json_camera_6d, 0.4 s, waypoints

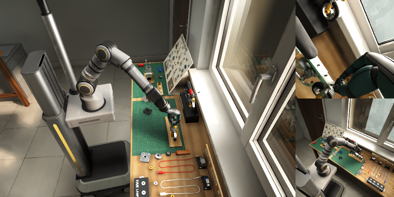R 146 135 1113, 6 89 46, 100 -7 1, 5, tips 12 28 105, 13 52 105, 6 37 56. Base. Camera 998, -5 -73 -68
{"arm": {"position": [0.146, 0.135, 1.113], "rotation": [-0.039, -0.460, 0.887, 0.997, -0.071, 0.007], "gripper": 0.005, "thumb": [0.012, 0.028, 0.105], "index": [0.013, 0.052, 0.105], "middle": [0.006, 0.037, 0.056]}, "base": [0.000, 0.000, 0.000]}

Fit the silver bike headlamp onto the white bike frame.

{"arm": {"position": [0.146, 0.138, 1.113], "rotation": [-0.057, -0.459, 0.887, 0.996, -0.084, 0.021], "gripper": 0.000, "thumb": [0.013, 0.033, 0.103], "index": [0.014, 0.047, 0.104], "middle": [0.006, 0.037, 0.055]}, "base": [0.000, 0.000, 0.000]}
